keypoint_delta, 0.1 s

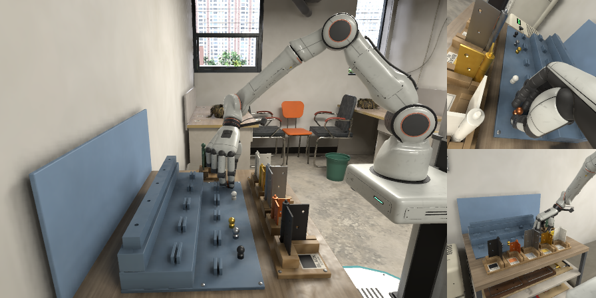R 20 376 859, -2 100 -7, -31 -7 -95, 13, tips 21 48 177, 34 81 178, 9 83 177, -14 57 94, -30 55 85. Base. Camera 359, 0 29 96, 100 0 0

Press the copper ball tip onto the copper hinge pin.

R500502500497500486505501511t500506500i500495500m500496501r500500500l500501499 B500500500
